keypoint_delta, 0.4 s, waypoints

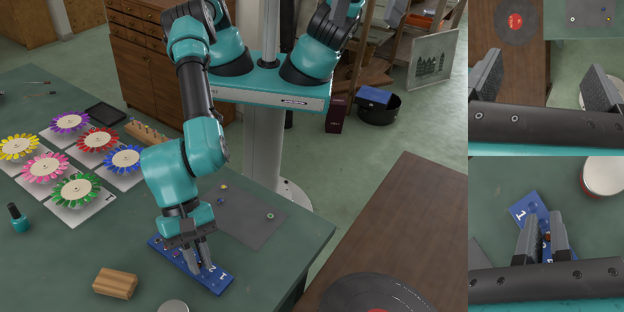R -66 599 405, 29 79 -54, -88 0 -47, 13. L 223 242 657, -27 80 -54, -66 26 71, 94. Camera 644, 0 65 76, 100 0 0

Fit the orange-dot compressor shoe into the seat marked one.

R531502474497499499505499503 L500500500
